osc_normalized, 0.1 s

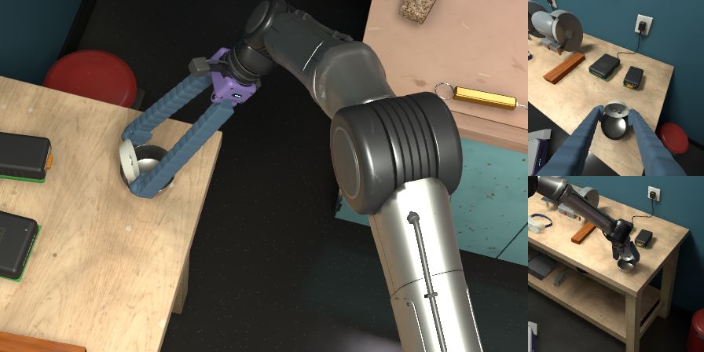R 955 -37 83, 18 51 -84, 94 -34 -1, 81. Camera 265 291 1512, 34 -31 -89, -53 -85 10

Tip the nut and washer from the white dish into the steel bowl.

[-0.008, -0.019, -0.005, 0.093, -0.041, -0.001, 0.31]
